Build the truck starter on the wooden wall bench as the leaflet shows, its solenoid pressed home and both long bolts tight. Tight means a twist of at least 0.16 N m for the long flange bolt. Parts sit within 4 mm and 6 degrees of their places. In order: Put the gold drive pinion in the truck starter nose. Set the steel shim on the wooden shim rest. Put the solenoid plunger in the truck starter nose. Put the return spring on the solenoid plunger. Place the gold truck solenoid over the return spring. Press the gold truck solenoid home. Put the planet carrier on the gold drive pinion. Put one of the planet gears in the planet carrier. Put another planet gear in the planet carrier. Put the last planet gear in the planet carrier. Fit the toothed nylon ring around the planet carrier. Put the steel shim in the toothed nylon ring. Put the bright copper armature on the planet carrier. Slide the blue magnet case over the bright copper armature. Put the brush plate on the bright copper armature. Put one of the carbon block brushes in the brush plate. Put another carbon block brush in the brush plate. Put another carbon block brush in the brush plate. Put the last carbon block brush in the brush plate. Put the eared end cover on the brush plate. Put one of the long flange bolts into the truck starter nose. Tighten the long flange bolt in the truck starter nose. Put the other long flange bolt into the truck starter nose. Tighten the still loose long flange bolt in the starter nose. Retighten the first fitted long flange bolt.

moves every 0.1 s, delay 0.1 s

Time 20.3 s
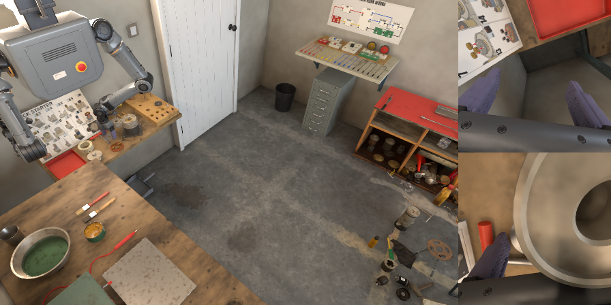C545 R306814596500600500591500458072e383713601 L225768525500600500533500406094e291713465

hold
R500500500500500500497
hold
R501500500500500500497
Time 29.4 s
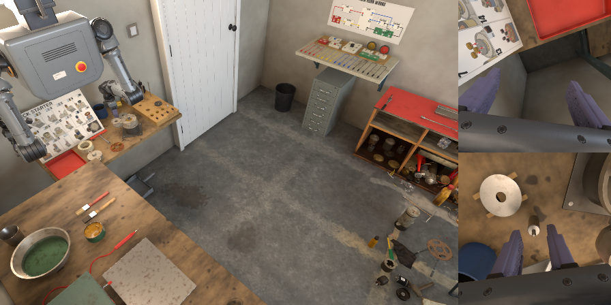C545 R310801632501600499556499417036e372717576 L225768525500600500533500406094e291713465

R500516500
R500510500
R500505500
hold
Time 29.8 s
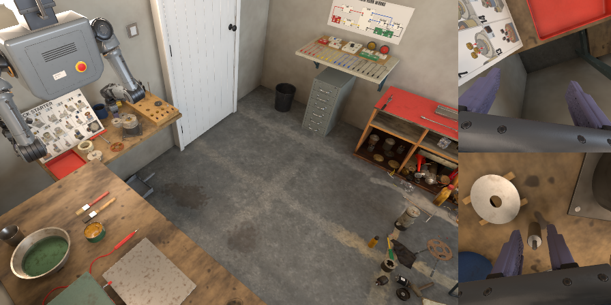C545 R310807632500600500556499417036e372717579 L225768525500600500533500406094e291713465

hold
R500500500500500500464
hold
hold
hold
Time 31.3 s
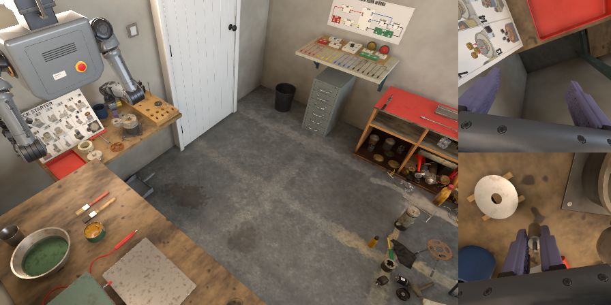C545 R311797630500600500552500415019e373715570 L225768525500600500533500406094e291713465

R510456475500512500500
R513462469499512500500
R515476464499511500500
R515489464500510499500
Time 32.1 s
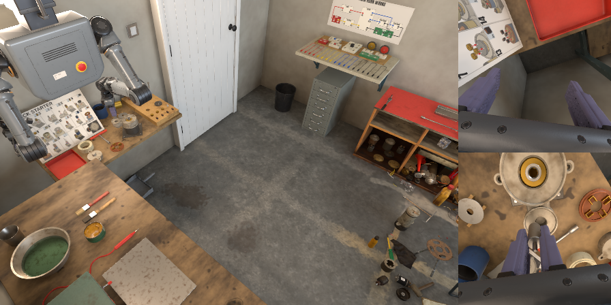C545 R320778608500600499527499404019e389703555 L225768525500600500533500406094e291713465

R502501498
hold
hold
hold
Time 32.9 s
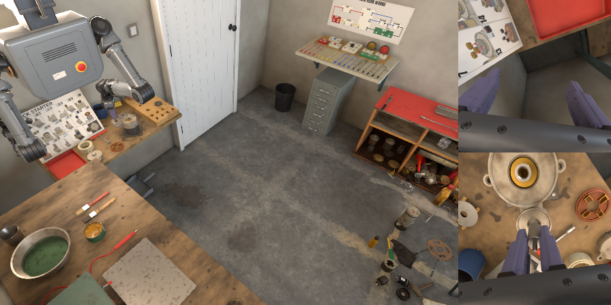C545 R321781606502600500526499403019e394702561 L225768525500600500533500406094e291713465

R500509499
R500513500
R500512501
R500510500
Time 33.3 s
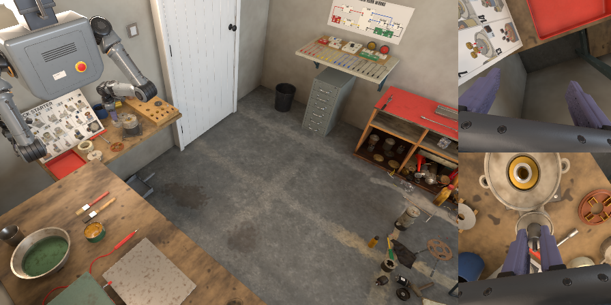C545 R321785606502600500526499404019e394703564 L225768525500600500533500406094e291713465

R500505500
hold
hold
R500500500500500500510
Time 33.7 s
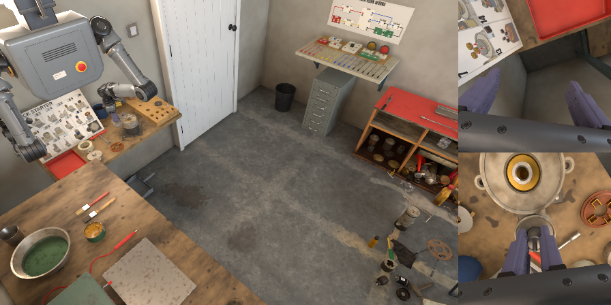C545 R321787606502600500526499403019e394704565 L225768525500600500533500406094e291713465

R500500500500500500509
hold
hold
hold
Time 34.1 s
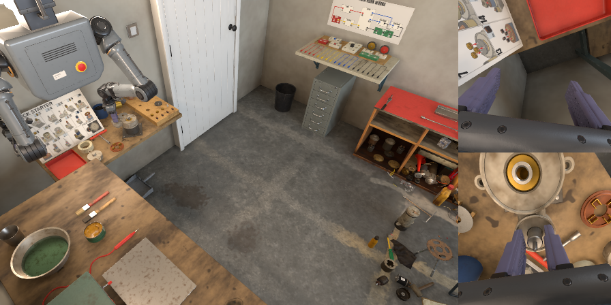C545 R321787606502600500526499403028e394703565 L225768525500600500533500406094e291713465

hold
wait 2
R500491500
R500481500
R500478500
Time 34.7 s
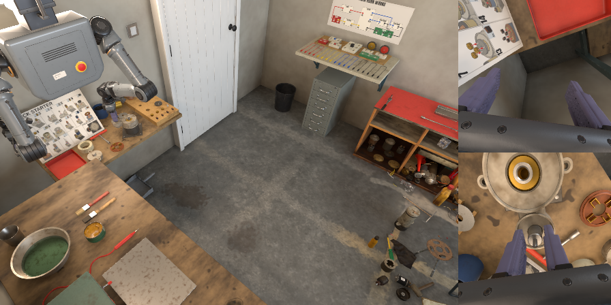C545 R321783606502600500526499403028e394703562 L225768525500600500533500406094e291713465

R500481500
R500489500
hold
hold
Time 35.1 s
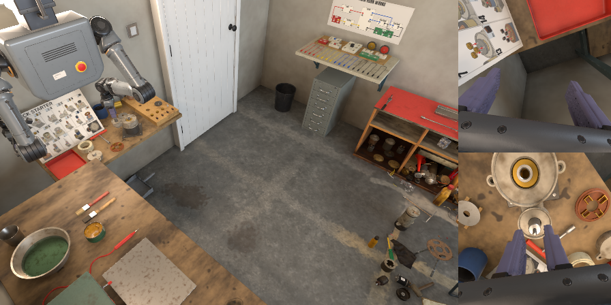C545 R321778606502600500526499403028e393702558 L225768525500600500533500406094e291713465

R500500500
hold
R500495500e500495499 L500495500e500496500
R500488500e500487499 L500488500e500488500
R500481500e500481499 L500480500e499481499
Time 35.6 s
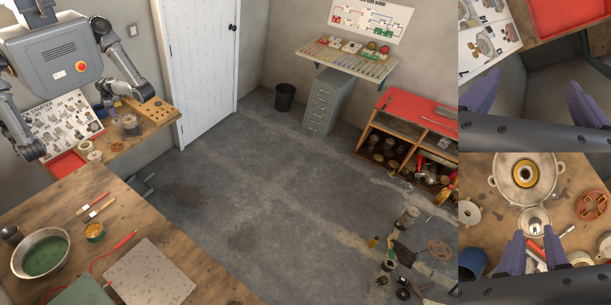C545 R321775606502600500526499403028e393699558 L225765525500600500533500406094e291710465

R500475500e500478498 L500475500e498479498
R500475500e499479497 L500475500e498479499
R500479500e500479499 L500479500e500480500
R500481500e500480500 L500481500e500480500
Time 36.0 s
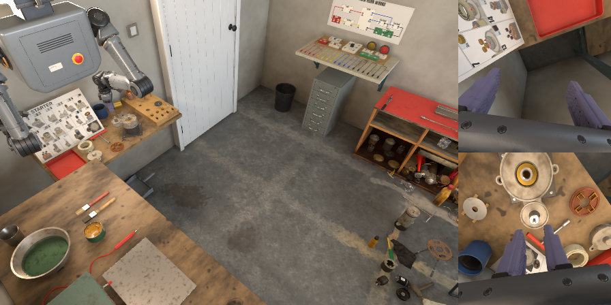C545 R321765606502600500526499403028e392690557 L225754525500600500533500406094e290701464

R500481500e500480500 L500481500e500480500
R499484500e501481503 L500484500e502480502
R499491500e501486504 L500492500e503485503
hold
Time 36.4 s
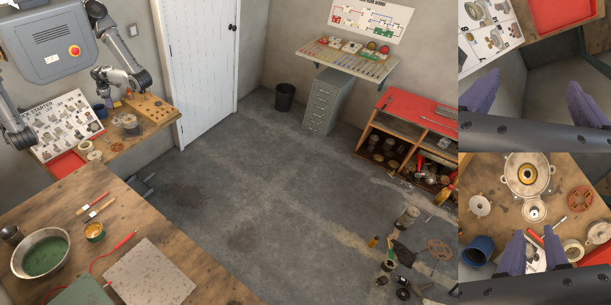C545 R320758606502600500526499403028e393682558 L225748525500600500533500406094e291693465

R501500500
hold
hold
R512507511501499499500
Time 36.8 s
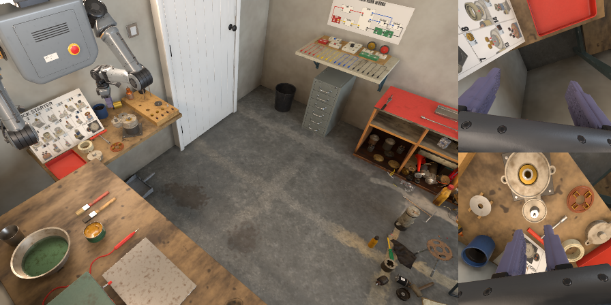C545 R321758606502600500526499403028e393682559 L225748525500600500533500406094e291693465

R525514521501497498500
R532517527501496497500
R534519529501495497500
R536520532502495497500
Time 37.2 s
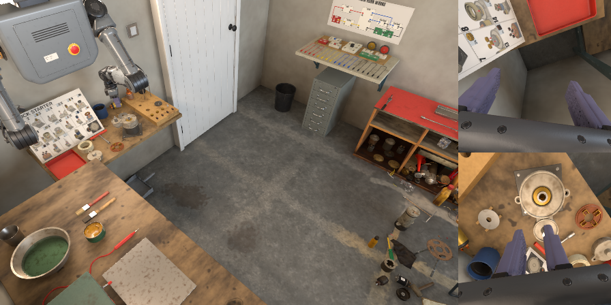C545 R332764616505600501531500405028e389682554 L225748525500600500533500406094e291693465

R537519532502495497500
R538519532502495496500
R536520531502495496500
R536520532502495497500
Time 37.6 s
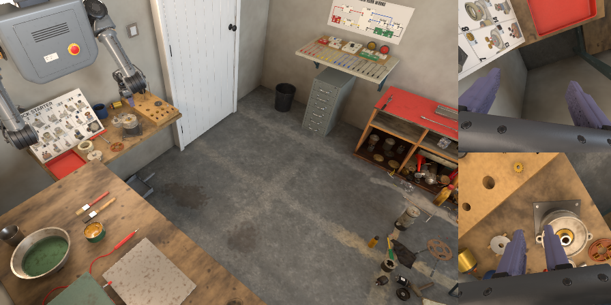C545 R350775631511599505539500408028e387686559 L225748525500600500533500406094e291693465

R536519532502495497500
R537519531502496497500
R537519531502496497500
R536519531502495497500
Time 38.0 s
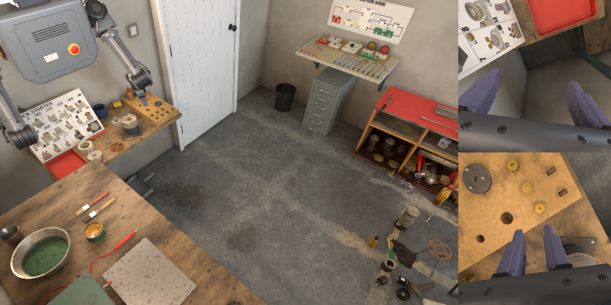C545 R366783645514599508545501411028e392687571 L225748525500600500533500406094e291693465

R536519532502495496500e510500530
R536520532502495496500e507500530
R535519530502495497500
R531516526502496497500
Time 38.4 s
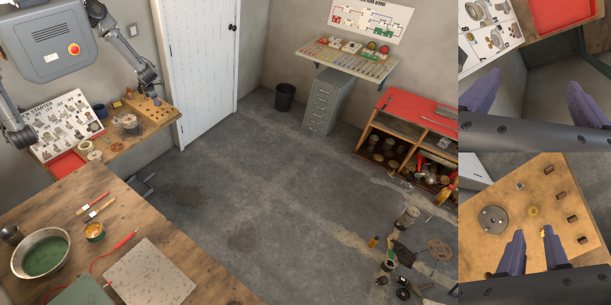C545 R382792659519598512552500415028e395687585 L225748525500600500533500406094e291693465

R526513522501497497500
R517510515501497498500
R511506509
R507503505
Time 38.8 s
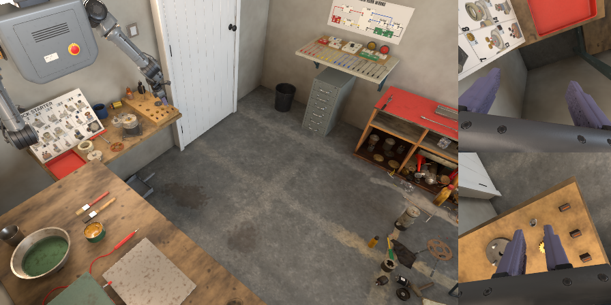C545 R390797666521597514556500417028e396686592 L225748525500600500533500406094e291693465

R504502504
hold
hold
hold
hold
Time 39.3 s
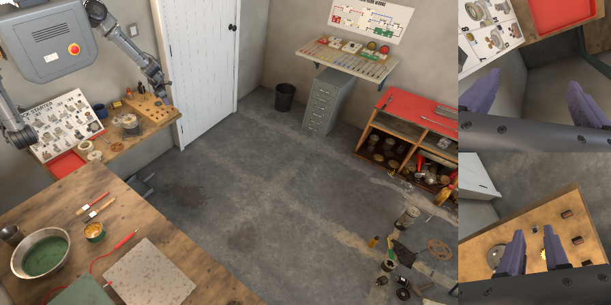C545 R391797668521597514556500417028e396686594 L225748525500600500533500406094e291693465

R502507501500499499500
R503514502
R502513503501499500500
R502509502
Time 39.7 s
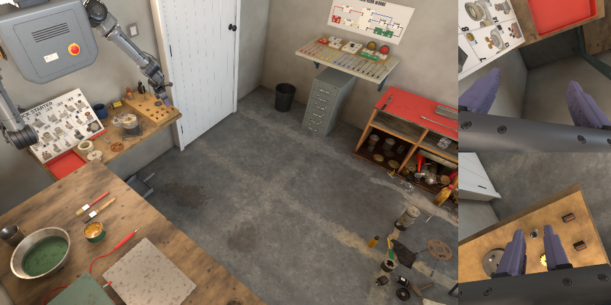C545 R392802669522597515557500418028e394687597 L225748525500600500533500406094e291693465

R502505500
hold
hold
R500500501500500500472
hold
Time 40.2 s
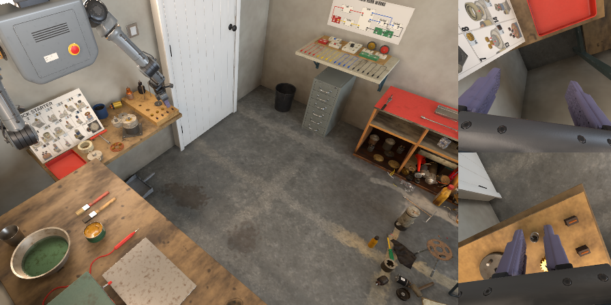C545 R393803668521596515557500418028e394687598 L225748525500600500533500406094e291693465

hold
hold
hold
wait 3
R499494500
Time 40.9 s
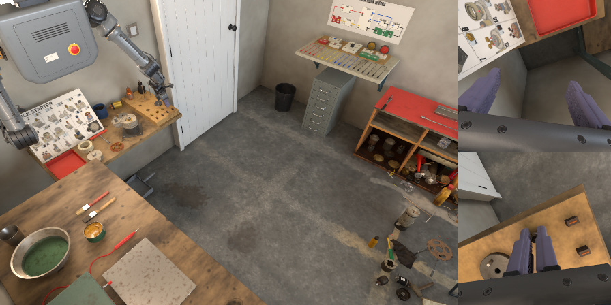C545 R393803669521597515557500418011e394687598 L225748525500600500533500406094e291693465

R498489499
R493487493500502500500
R485488486500504500500e500501480
R474488477500506500500e497503473
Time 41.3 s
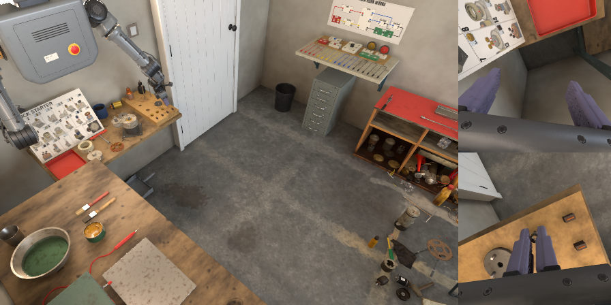C545 R390798667522596515555500417011e395687592 L225748525500600500533500406094e291693465

R466487470500508500500
R462486467500509500500
R461485466500510500500
R461485466499510500500
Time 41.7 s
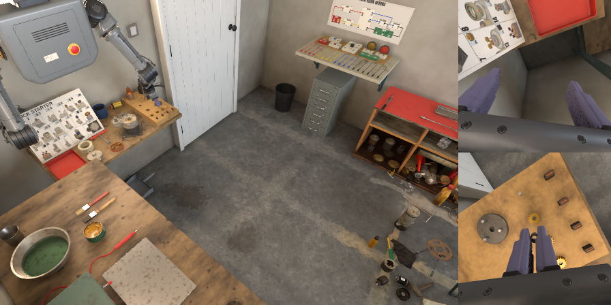C545 R378793656523596513546501411011e395687582 L225748525500600500533500406094e291693465

R461485466499509500500
R461485467500509500500
R461485466500510500500
R461485466500510500500
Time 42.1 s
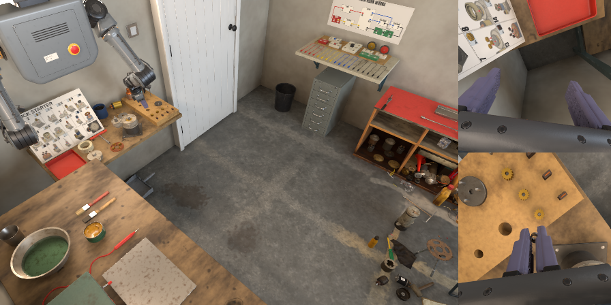C545 R358785639525597508531500405011e393686572 L225748525500600500533500406094e291693465

R462486467500509500500
R462486467500509500500
R461485467500509500500
R460485467500509500500
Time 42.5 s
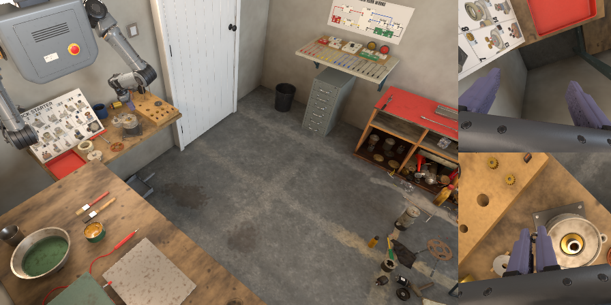C545 R341779623526596505517501401011e395686576 L225748525500600500533500406094e291693465

R462485467499509500500
R466487470499508500500
R471490475500507500500
R481498484500505500500
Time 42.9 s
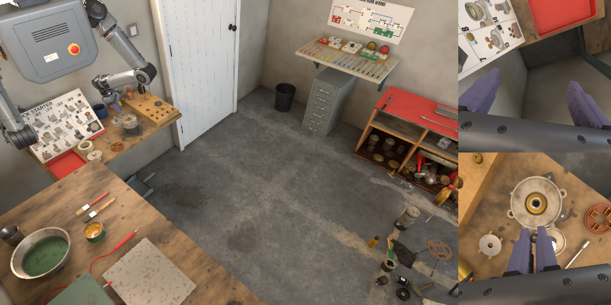C545 R325773609526596502504501400011e392689585 L225748525500600500533500406094e291693465

R489505491
R496507496499501500500
R499506499
hold
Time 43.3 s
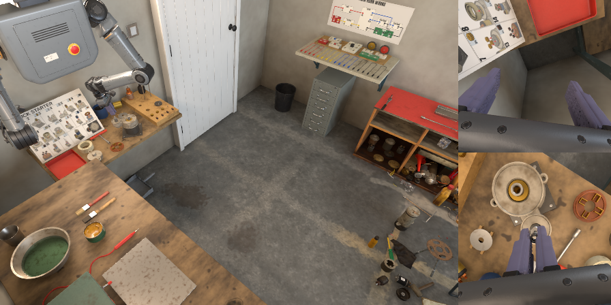C545 R321774606527596500500500400011e389691584 L225748525500600500533500406094e291693465

hold
hold
R500504501
R500508502
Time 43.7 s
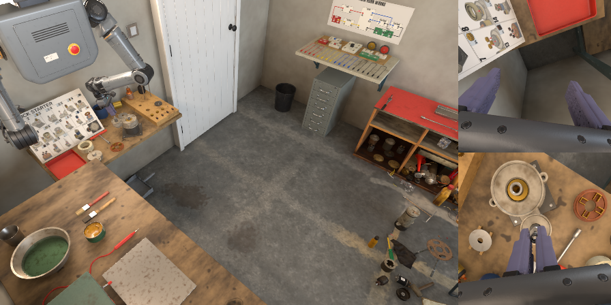C545 R321775606527596500500500400011e389691584 L225748525500600500533500406094e291693465

R499509501
R499509500
R500510500
R500510500
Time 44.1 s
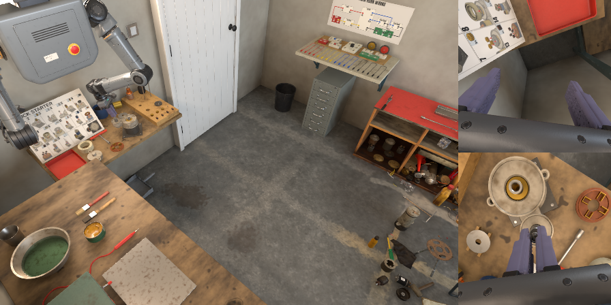C545 R321779606527596500500500400011e387692584 L225748525500600500533500406094e291693465

R500506500
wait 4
R501500500500500500510
R501500500500500500509
hold
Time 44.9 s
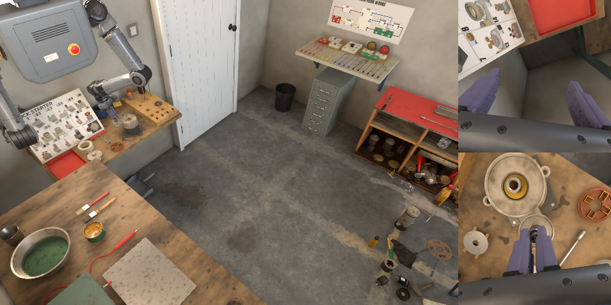C545 R321781606527596500500500400011e386692583 L225748525500600500533500406094e291693465

hold
hold
hold
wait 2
R498494500500500500540
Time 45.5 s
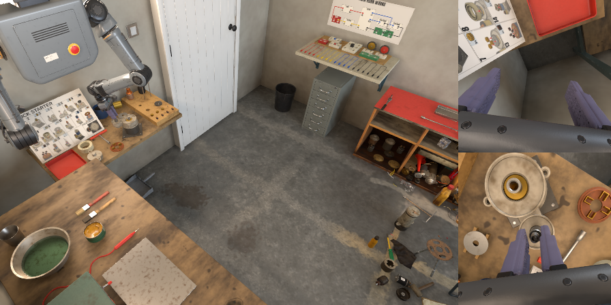C545 R321781606527596500500500400020e386692583 L225748525500600500533500406094e291693465

R496488500500500500540
R497482500500500500540
R498481502501499500540
R494488516503496501540
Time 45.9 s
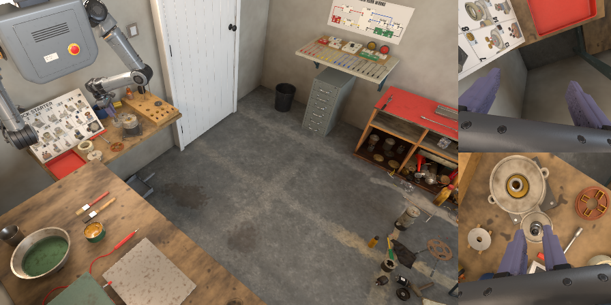C545 R320775606526596500500500400032e387692584 L225748525500600500533500406094e291693465

R489498532506492502528
R485509543508490502500
R484518547508489502500
R482522548509489502500
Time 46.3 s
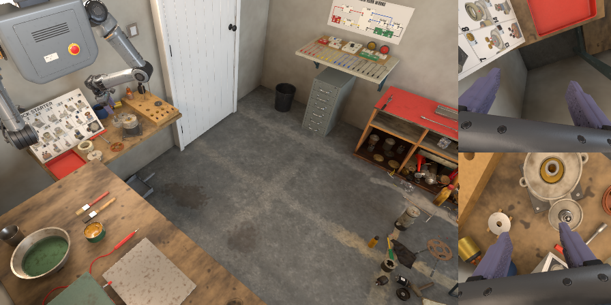C545 R315776621523596513512510401068e386692594 L225748525500600500533500406094e291693465

R482522549509488502500
R483521550509488503500e482502527
R483521548509488503500e482502525
R483521547509489503500
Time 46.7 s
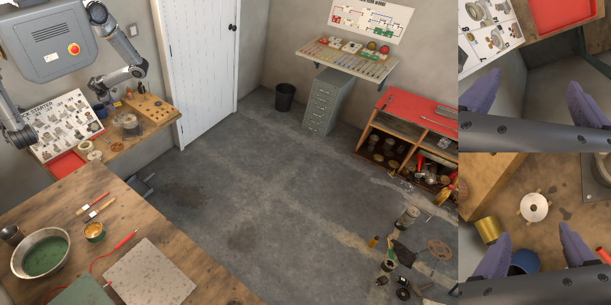C545 R306787645515594531531526409068e376694609 L225748525500600500533500406094e291693465

R483520547509489503500
R484518543508489502500
R486515536507491502500
R490511525505494501500
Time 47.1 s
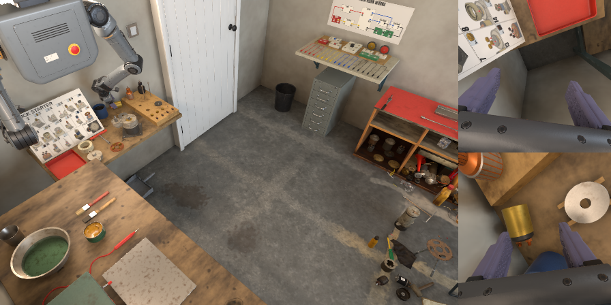C545 R299795664506589544544538418068e366694619 L225748525500600500533500406094e291693465

R495507515503496501500
R497504508502497501500
R498502505
hold
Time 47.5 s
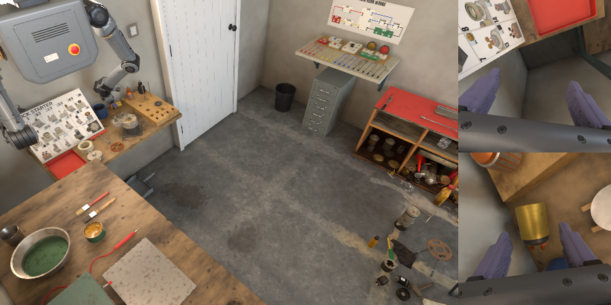C545 R297797669504588548547541422068e363694620 L225748525500600500533500406094e291693465

hold
R501500500
hold
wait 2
R500508505
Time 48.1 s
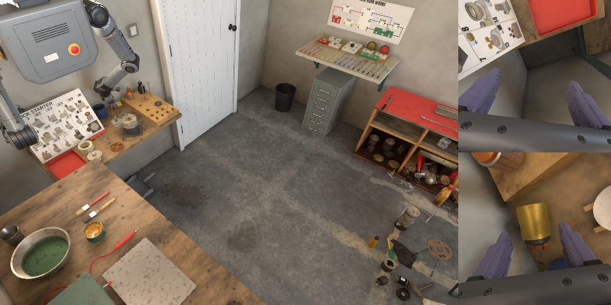C545 R297798669503588548547541422068e363694621 L225748525500600500533500406094e291693465

R500516509500501500500
R499519511
R501519510
R501515508
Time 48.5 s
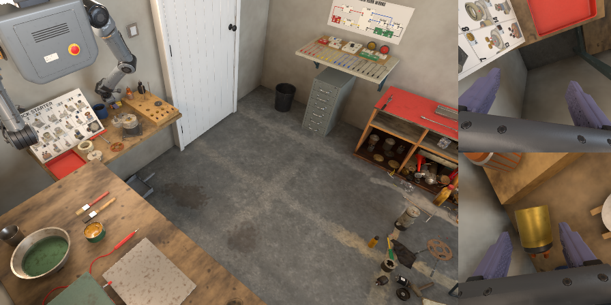C545 R297803673504588548546541421068e357695620 L225748525500600500533500406094e291693465

R500510506
R500505503
hold
hold
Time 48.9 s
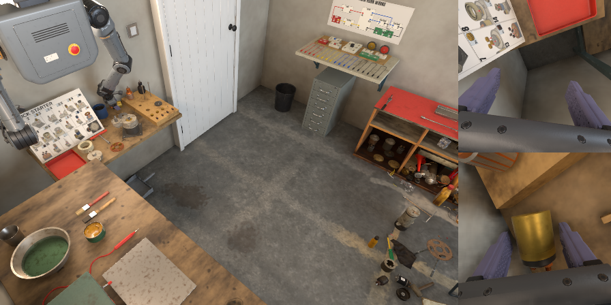C545 R297808675504588548546541421068e352695620 L225748525500600500533500406094e291693465

R500500500500500500460
R500500500500500500460
R500500500500500500460
hold
R500500500500500500460
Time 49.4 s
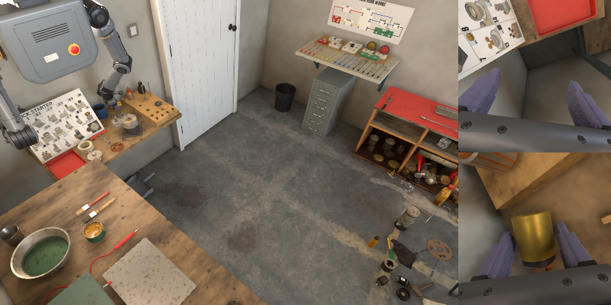C545 R297808675504588548546541421053e352695620 L225748525500600500533500406094e291693465

R500500500500500500490
R500500500500500500490
R500500500500500500490
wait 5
R500495500
R500491499
R501487495500501504500
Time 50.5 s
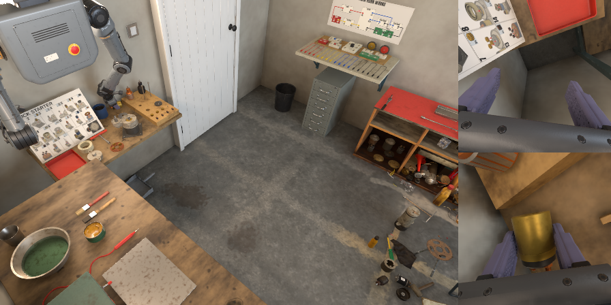C545 R297807675504588547546540421052e354695621 L225748525500600500533500406094e291693465

R503485488499503508500
R506483481498504512500
R506481477497505516500
R507481475497505518500
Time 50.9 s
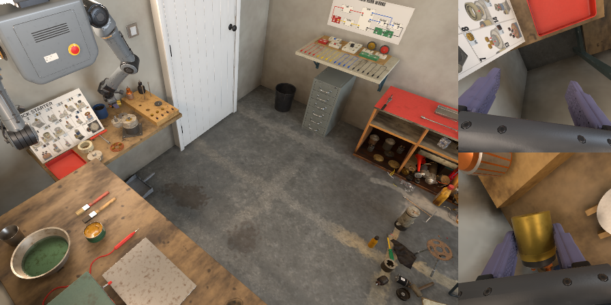C545 R299801669493589545536544418052e370694617 L225748525500600500533500406094e291693465

R507480475497505518500
R507479475496506518500
R507479475496506517500
R507480475497505517500
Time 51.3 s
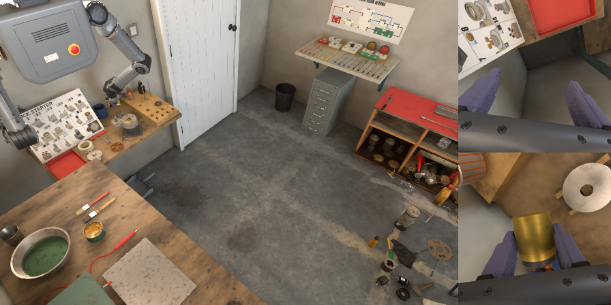C545 R302793659475588541519546413052e383690612 L225748525500600500533500406094e291693465

R507480475497505518500
R507480475497506518500
R508479475497506518500
R507479475497505518500
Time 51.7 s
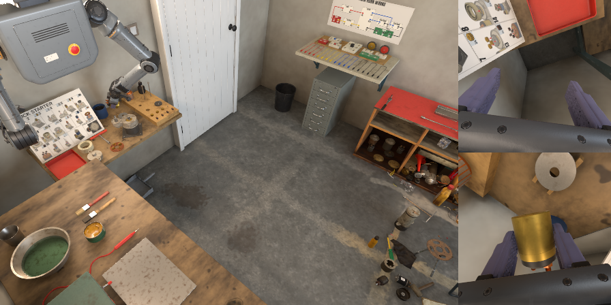C545 R306783646454579540497543410052e400682602 L225748525500600500533500406094e291693465

R508479475497505517500
R508480475496506517500
R508481474496505518500
R508483474497505518500
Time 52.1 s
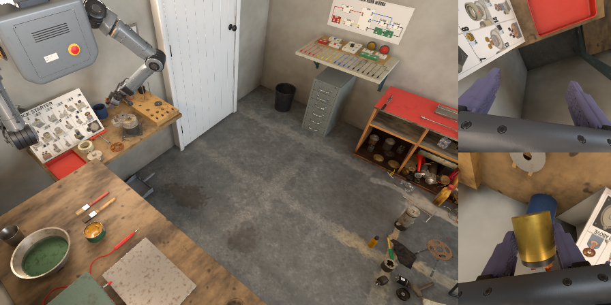C545 R309775635438567540478535409052e408676594 L225748525500600500533500406094e291693465

R509486474497506518500
R509489472497506518500
R510491472497505518500
R510493472496505518500
